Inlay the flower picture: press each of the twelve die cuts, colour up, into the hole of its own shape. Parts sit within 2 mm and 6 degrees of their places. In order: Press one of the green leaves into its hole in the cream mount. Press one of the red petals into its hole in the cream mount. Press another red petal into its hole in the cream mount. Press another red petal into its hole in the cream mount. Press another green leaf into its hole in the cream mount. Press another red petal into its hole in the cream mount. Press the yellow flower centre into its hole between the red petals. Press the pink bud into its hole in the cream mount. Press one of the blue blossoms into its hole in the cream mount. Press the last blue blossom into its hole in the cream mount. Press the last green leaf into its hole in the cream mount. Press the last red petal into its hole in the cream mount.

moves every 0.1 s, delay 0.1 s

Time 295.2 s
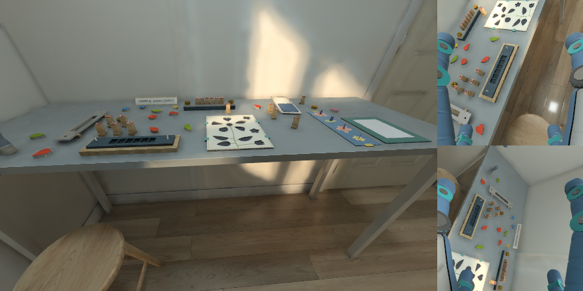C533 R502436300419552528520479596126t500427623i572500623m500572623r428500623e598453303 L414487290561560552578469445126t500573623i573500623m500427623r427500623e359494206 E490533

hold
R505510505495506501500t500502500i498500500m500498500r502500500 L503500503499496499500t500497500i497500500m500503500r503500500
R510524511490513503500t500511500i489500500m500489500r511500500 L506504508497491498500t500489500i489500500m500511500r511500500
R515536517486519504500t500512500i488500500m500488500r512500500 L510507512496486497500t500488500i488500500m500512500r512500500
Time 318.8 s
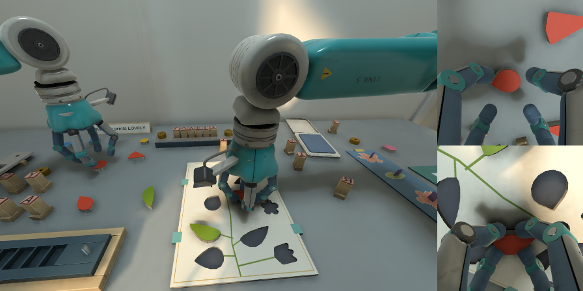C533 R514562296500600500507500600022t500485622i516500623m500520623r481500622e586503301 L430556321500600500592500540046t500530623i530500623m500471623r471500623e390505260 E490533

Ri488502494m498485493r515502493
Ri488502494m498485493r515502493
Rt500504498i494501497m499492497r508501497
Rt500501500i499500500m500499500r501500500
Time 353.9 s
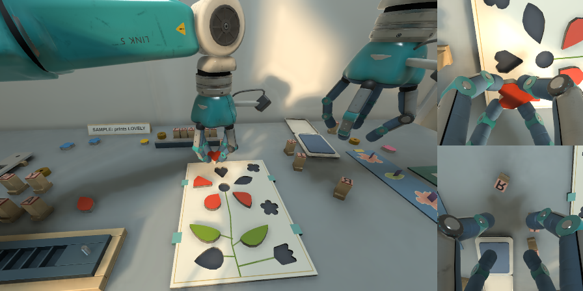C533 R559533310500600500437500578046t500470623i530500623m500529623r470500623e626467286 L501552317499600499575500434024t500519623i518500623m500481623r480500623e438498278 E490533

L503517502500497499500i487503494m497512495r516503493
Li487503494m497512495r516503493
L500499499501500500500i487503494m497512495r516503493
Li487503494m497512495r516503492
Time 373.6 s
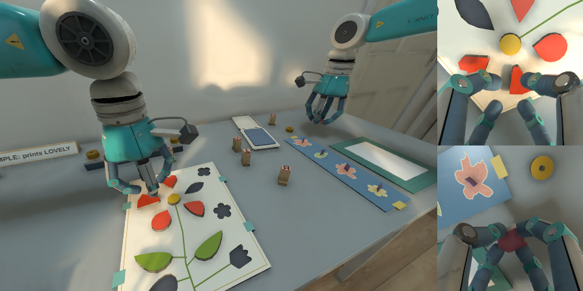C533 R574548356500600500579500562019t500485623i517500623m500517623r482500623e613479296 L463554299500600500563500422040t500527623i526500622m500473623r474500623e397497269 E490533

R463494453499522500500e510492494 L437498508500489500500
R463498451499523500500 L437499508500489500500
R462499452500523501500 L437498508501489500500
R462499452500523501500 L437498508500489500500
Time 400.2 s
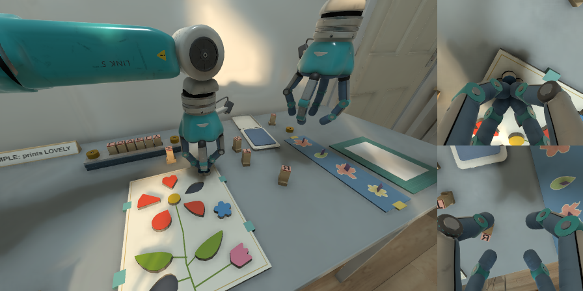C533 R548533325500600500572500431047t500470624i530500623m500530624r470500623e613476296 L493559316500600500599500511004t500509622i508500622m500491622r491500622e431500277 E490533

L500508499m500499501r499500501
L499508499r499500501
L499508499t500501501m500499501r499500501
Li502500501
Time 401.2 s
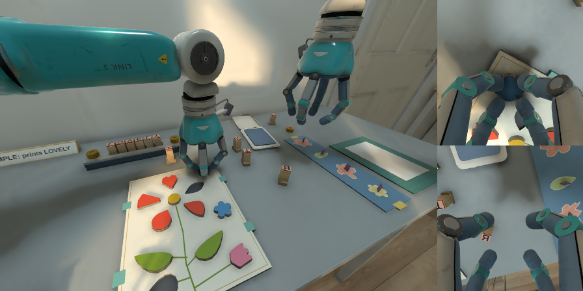C533 R548533325500600500572500431047t500470624i530500623m500530624r470500623e613476296 L493557316500600500599500516043t500529624i528500623m500473623r472500623e431499278 E490533

L499471498500476500500t500509500i511500500m500488500r489500500
L499471498500471500500m500498500r498500500e498495502
L498472498500468500500i499500500e498497501
L498473497500468501500t500499500r501500500
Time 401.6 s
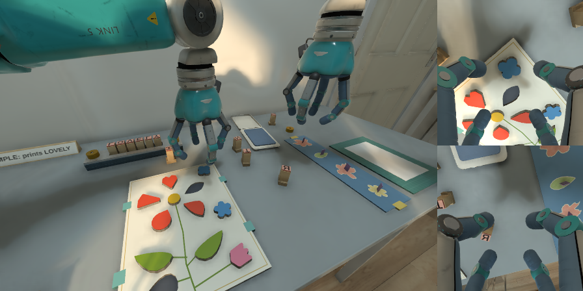C533 R548533325500600500572500431047t500470624i530500623m500530624r470500623e613476296 L492545316500600500584500554064t500538623i539500623m500461623r461500623e430497279 E490533

L498472497500468500500i499500500
L499472497499469500500e497484505
L498478498499474500500e496483505
L499484498500482500500e497487504
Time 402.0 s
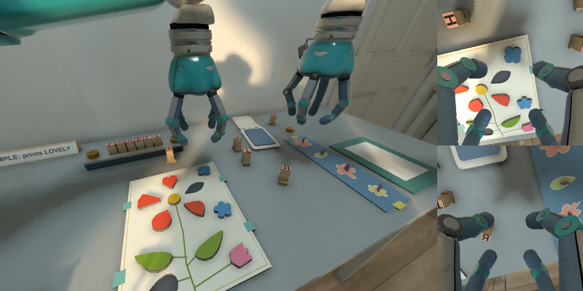C533 R548533325500600500572500431047t500470624i530500623m500530624r470500623e613476296 L491535315500600500552500585063t500538623i538500623m500462623r462500623e428491280 E490533

L499491498500490500500e498493502
L500496499
hold
hold
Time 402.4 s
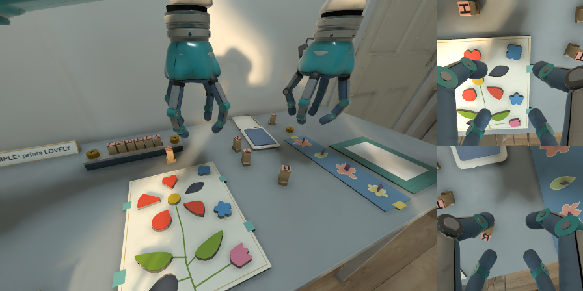C533 R548533325500600500572500431047t500470624i530500623m500530624r470500623e613476296 L491533315500600500544500590063t500538623i538500623m500462623r462500623e428489281 E490533

hold
B500500506
B499500518
B498500532
R499498498 L499498498 B498501544
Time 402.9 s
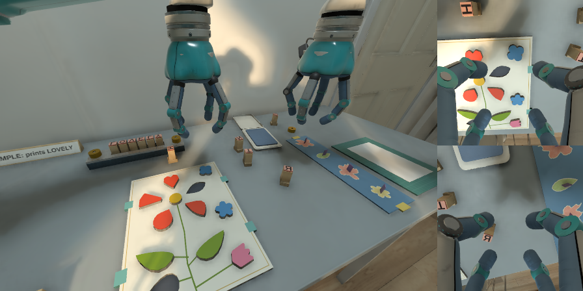C533 R548533325500600500572500431047t500470624i530500623m500530624r470500623e612476298 L491533315500600500545500590063t500538623i538500623m500462623r462500623e427489279 E490533

B497503553
R499499501 B497504561
R499499501 B497506569
L499499500 B496508574
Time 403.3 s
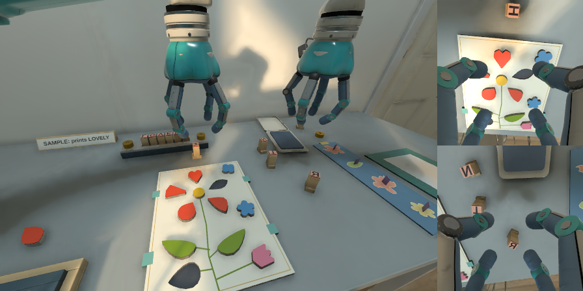C533 R547533326500600500572500431047t500470624i530500623m500530624r470500623e611476300 L491532315500600500545500589063t500538623i538500623m500462623r462500623e426489279 E490533

B496510577
R500499499 B496513578
B496516576
B497518572
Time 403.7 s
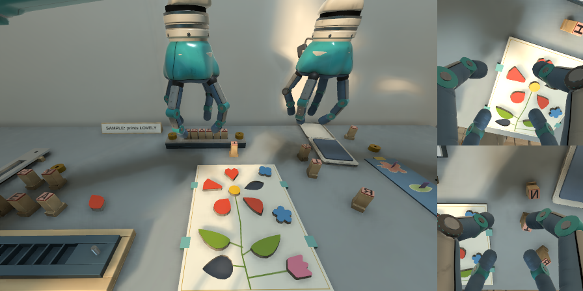C533 R547533326500600500572500431047t500470624i530500623m500530624r470500623e613476297 L491532315500600500545500589063t500538623i538500623m500462623r462500623e427489281 E490533

L500499499 B498520567
B498523557
B500525549
B502526542
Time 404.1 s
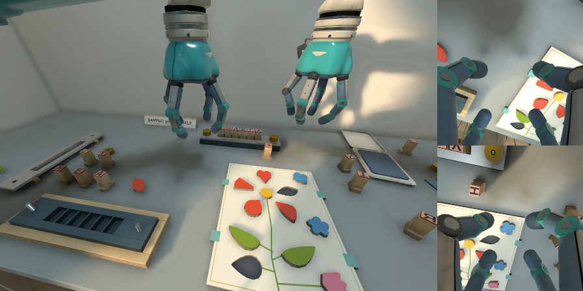C533 R547533326500600500572500431047t500470624i530500623m500530624r470500623e611476299 L491533315500600500545500589063t500538623i538500623m500462623r462500623e426489279 E490533

L499499501 B503528523
R501499500
R503498497
L501498497
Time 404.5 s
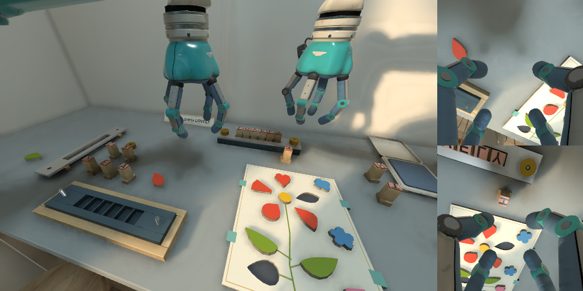C533 R547533325500600500572500431047t500470624i530500623m500530624r470500623e613476296 L491533315500600500545500589063t500538623i538500623m500462623r462500623e427489281 E490533

hold
hold
hold
hold
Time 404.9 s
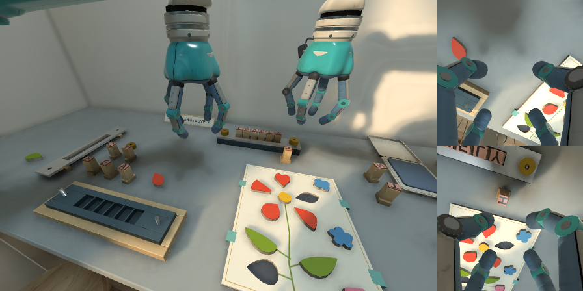C533 R547533325500600500572500431047t500470624i530500623m500530624r470500623e613476296 L491533315500600500545500589063t500538623i538500623m500462623r462500623e428489281 E490533

hold
hold
hold
L484502501500502500500t500495500i495500500m500505500r505500500 B500500500
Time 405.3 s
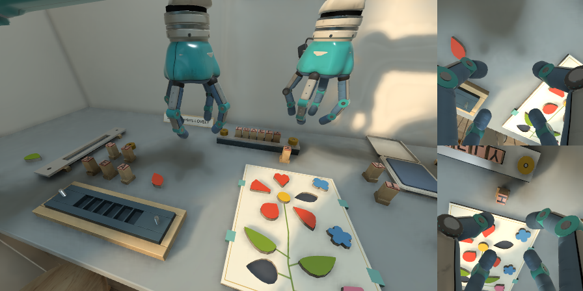C533 R547533325500600500572500431047t500470624i530500623m500530624r470500623e613476296 L491533315500600500545500589063t500538623i538500623m500462623r462500623e427489281 E490533

L467505504500505500500
L450507506500506500500t500495500i495500500
L442509508500508500500t500495500i495500500m500504500r505500500
L438512510500509500500m500504500
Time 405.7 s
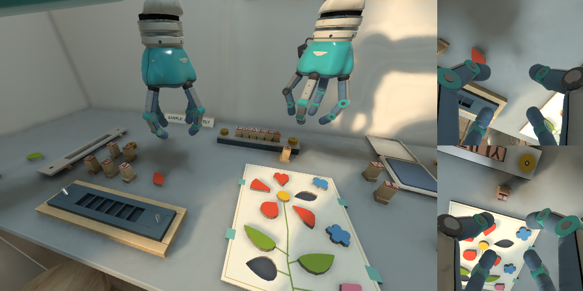C533 R547533325500600500572500431047t500470624i530500623m500530624r470500623e613476297 L475536317500600500551500586053t500533623i533500623m500466623r466500623e412491278 E490533

R501498498 L438511508501509500500m500502500r502500500
R501498497 L438510506501509500500t500494498i492500498m500508498r507500498
R500499499 L438510507500508500500t500500499i499500500m500502500r501500500
L437511509500508500500t500501501
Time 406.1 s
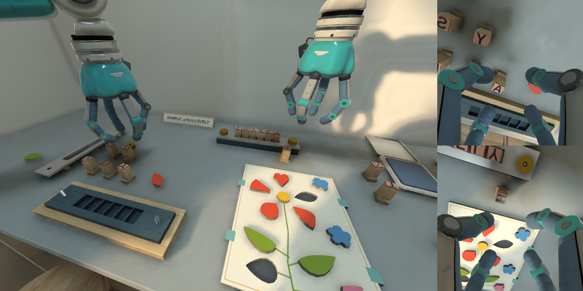C533 R548533325500600500572500431047t500470624i530500623m500530624r470500623e613476297 L448541321500600500562500578042t500527622i527500622m500471622r472500622e394491269 E490533

L437510509500509500500t500503501m500498501r498500501
L438510508500509501500
L438510508501509501500
L438511508501509500500
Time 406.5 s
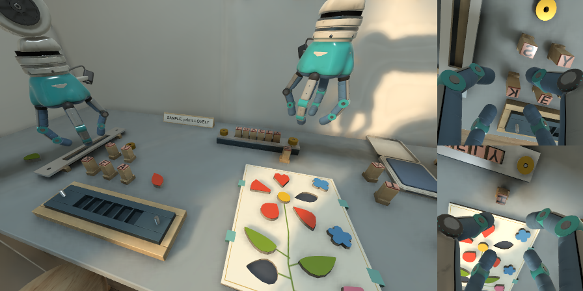C533 R547533325500600500572500431047t500470624i530500623m500530624r470500623e613476297 L420546324500600500572500569046t500530623i529500623m500471623r471500623e383490261 E490533

L437511508501508500500
R500498499 L438511508500508501500
L441512508500509501500
L454513506501508500500
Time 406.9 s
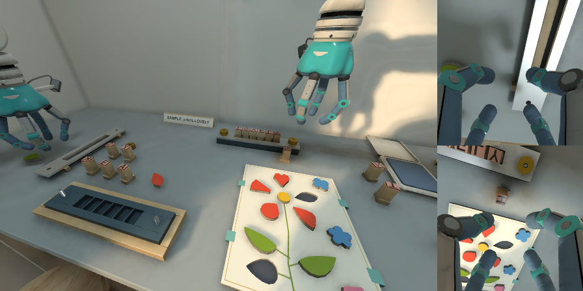C533 R547533325500600500572500431047t500470624i530500623m500530624r470500623e613476297 L393552328500600499580500560046t500530623i529500623m500470623r470500623e379489258 E490533

L468512504501505500500
L485506502
L496501500500501501500
hold
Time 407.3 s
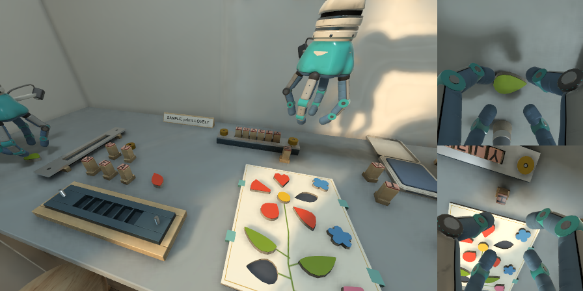C533 R547533325500600500572500431047t500470624i530500623m500530624r470500623e613476297 L381556330500600500584500555046t500530623i529500623m500470623r470500623e380490258 E490533

hold
L499506498500498500500t500496500i496500500m500503500r504500500
L497513497500496500500t500495500i495500500m500504500
L498514497500496500500t500495500m500504500r505500500
